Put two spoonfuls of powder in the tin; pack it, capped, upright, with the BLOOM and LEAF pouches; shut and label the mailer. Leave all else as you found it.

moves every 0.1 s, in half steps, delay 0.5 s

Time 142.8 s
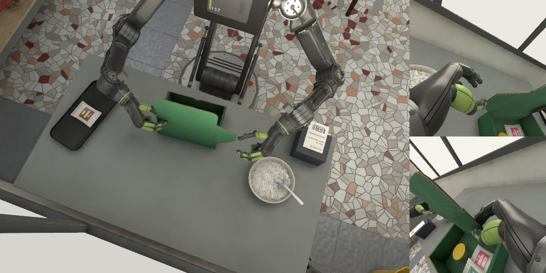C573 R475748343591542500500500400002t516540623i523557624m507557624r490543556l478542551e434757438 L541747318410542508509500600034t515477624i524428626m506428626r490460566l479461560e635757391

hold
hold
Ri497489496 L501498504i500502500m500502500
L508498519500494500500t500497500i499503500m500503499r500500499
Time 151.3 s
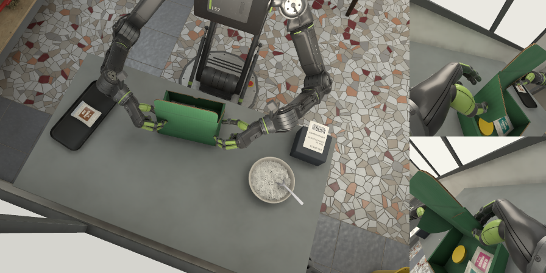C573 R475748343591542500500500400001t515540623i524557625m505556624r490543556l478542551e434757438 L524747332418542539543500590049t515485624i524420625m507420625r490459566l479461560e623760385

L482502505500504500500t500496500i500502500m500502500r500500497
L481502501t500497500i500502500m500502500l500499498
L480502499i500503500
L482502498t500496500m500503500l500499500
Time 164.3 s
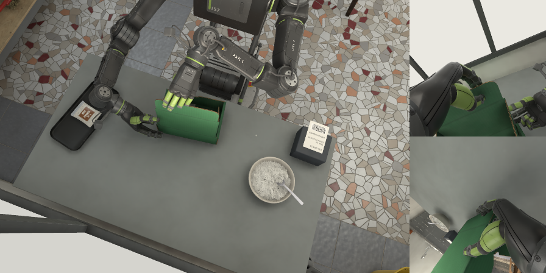C573 R469760339597495478500598480085t515497625i524597625m506597625r490540566l479539559e435750431 L482715343462586467521543588010t515468624i523441625m506443626r490460566l479461560e573718364

Lt502482493m499509495r500500497
Lt502483493i499508497m499511494r500500497l501499498
Lr500500497l500500498
Lr500500497l500500498
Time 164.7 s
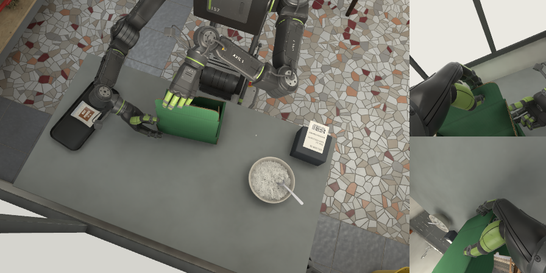C573 R469760339597495478500598480085t515497625i524597625m506597625r490540566l479539559e435750431 L482715343462586467521543588004t515464624i523442625m506449625r490460566l479461559e573718364

Lr500500497l500500498
L503498505498500501500
R503496505 L508502523485498503500t501483493r500499497l500499498
R504496509 L513508544473498506500e515510497
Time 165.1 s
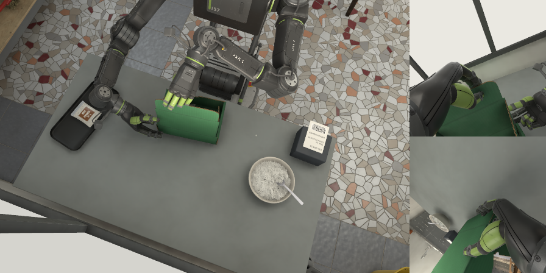C573 R469760339597495478500598480085t515497625i524597625m506597625r490540566l479539559e435750431 L482715343462586467522543588000t516460623i523445624m506448624r490460562l479460556e573718364

R505498511 L516514552465500509500
R504498509 L514520549462500509500r500499499l500499498
R504498507 L512526547464500507500
R504498507 L512534543467500508500
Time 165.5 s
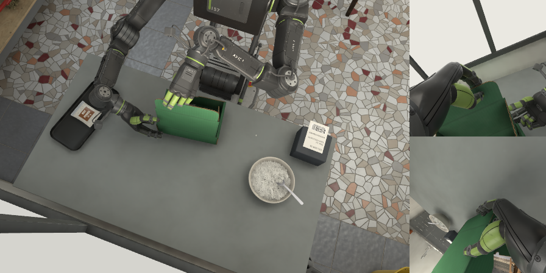C573 R469760339597495478500598480085t515497625i524597625m506597625r490540566l479539559e435750431 L482715344461585463521547586000t516460623i523446624m507448624r490460559l479460553e573719364

R503500505498500501500 L511542538468498507500t501484494r499499499
R502498503494500502500 L511546534470498506500e498526504
R502498503492500503500e491502508 L508552526472498505500t500488495i498510496m498514493r499499499e497522502
R502500503492498503500t500499500 L506558520473498503500
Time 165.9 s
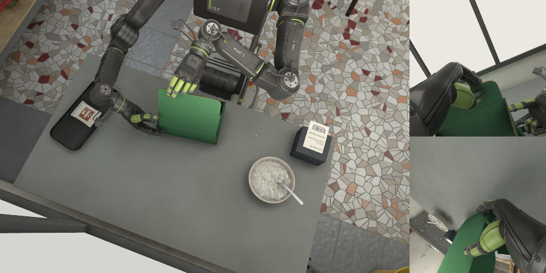C573 R470760341597495478500598479085t515497625i524597625m506597625r490540566l479539559e434750433 L484717353456571445517567572000t516460623i523445624m507448624r490459557l478459552e575721364

R501500502492498503500 L505560514479498502500t500487494i498510496m500512494r500499499
R502500503494498502500 L502558506484500501500e501544509
R503502508494498502500 L502556499488498501500e508558512
R505504511494496502500m495493501 L499550498494498499500t500491496i498508497m499510495e509560513
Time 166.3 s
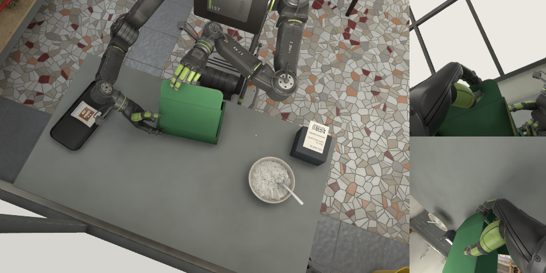C573 R470759342597495478499597476085t515497625i524597625m507597625r490540566l479539559e433751434 L487723363451549428511585551000t517456621i524443625m506445625r490458556l478458551e575727365

R506504513497496502500m492490501 L497546502t500497499i499503499m498505498e510558515
R507502514498496501500m490486502 L499544506505500497500t499502500i500499500m498500500e511558519
R508502516498494501500m489484502 L499546503t499504501i500497500m499498500e513558520
R512500514498494501500m490493502 L498546497508500497500t500506501i500495500m499497499e515556522
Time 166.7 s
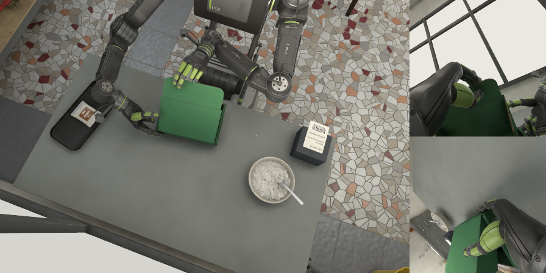C573 R470759342598496478497595469089t515496625i524597625m513604624r490540566l479539559e432752435 L488729366450537422508592538000t517455621i524442625m507444626r490457556l478458551e574732366

R513498513497494499500t500506501i499494501m493493502r500500499 L497544495512500497500t499519502i501486500m499484498r500502505l500501504e513548520
R517492510494494499500t500514501i499489502m496489502r500500497l500500497 L498536497514502495500t499518502i500490500m500483497l500501503e511536517
R517490510494494499500t501521501i499483503m497483502 L497534499517502496500t498515502m501489499r500503509l501502506
R517490510493494500500t500515501m497483503r500500497l501500497 L497532499521502495500i499499500m501498500r500500507l500500503
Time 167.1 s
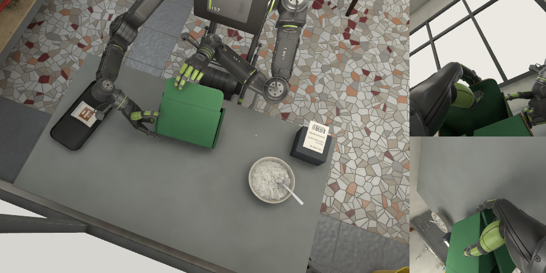C573 R469760343598497479495593463092t515496625i524599625m513607624r490540566l479539559e432753437 L489736369451536421508592537000t517456621i524441625m506442627r490457556l478458551e575744369

R517490510488494501500t500511500i498482503m497483502r500500497l501501498 L498528504523502494500m501503501r500501506l500500503
R514494510487494502500t499487498i500494500m497486501r500500502l500500502 L502524511524502493500r500500507l500500502
R509496510483492504500t500483498i500500499m497490500l500499503 L505524514521500495500t500501500m500505500r500501507
R506502508483492507500t500490499i500499499m499491500r500501503 L506522516517500496500m500502500r500501503
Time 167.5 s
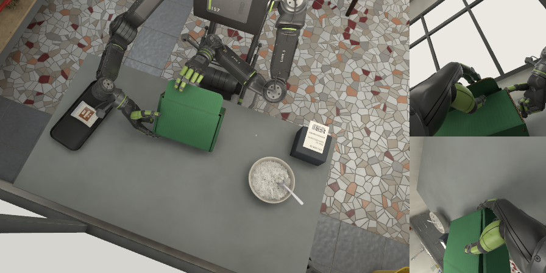C573 R469762344598499481493591458088t515504626i525604623m510610623r490540564l479539558e431755439 L489742370452543423510590543029t516473623i525429625m505427624r490458560l478459554e576753373

R504506507482490510500t500494499i500502500m498496500r500500502l500500502 L506524516517500496500r500500502l501500501e500524517
R503506505483490511500t500501500i500499500m499499500 L506524516515500497500m500499500r500500501e501526519
R504504507483490511500t500499500i500502500m499499500 L505524514513500498500t501499501e501526519
R504504507486490512500t500502500i500499500 L503524512511500498500r500501499l500501501e502526518
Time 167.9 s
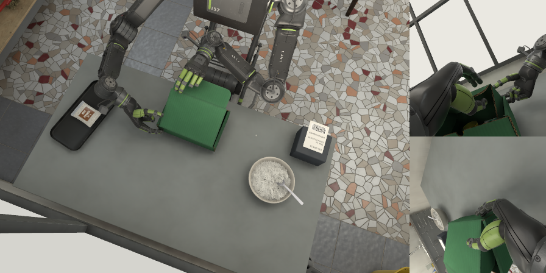C573 R471761346599500484492586450066t515511625i523589626m507595625r490540563l479540557e431756441 L489748373453556431514581557034t515477624i524429625m506428625r490460568l478460558e576757375

R502502503486490512500t500506500i500497500m500496500r500500499l500500499 L503524512508500497500t501498501r500502498
R504502502486490512500t500512500i500494500m499494499r500500497l500500497 L504526509506500498500
R504502502486492512500t501518499i500491500m499491499l501500497 L504526507506500501500t500496500r500502497
R502502503486492512500t500497500i500501500m499499500r500500501l500500501 L503526505506498501500
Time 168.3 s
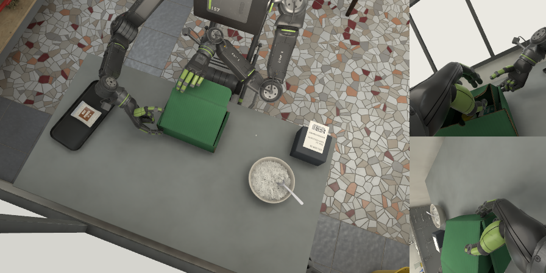C573 R471763347599506492490577437074t515502624i524591625m507592625r490540566l479539560e431758442 L490754377455564438516574566035t515479624i524429625m506429625r490459570l479460559e575762379

R503502505486492512500i500503500l500500502 L503526505t500495499r501502496
R503500505487492513500t499489500 L503526505503500501500t500494499r501502496e511520517
R503500505487492513500 L503524505r501501496
R502500503489494512500t500499500 L503520505r500501496
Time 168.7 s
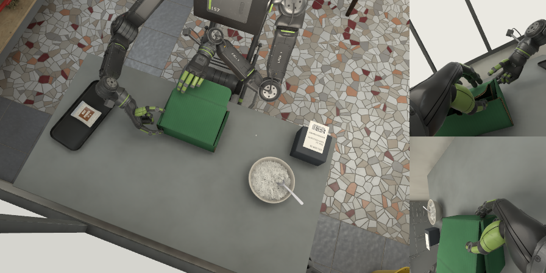C573 R471764348599513497489570429063t515510624i524587625m507589625r490540564l478539558e431758442 L491759379456568441517571568037t515481625i524429625m506428625r490459570l479461560e576765381

R502500503 L503512505t501495500r500502496
L502504503m500501500
R503498501500500500500
Lm500502500
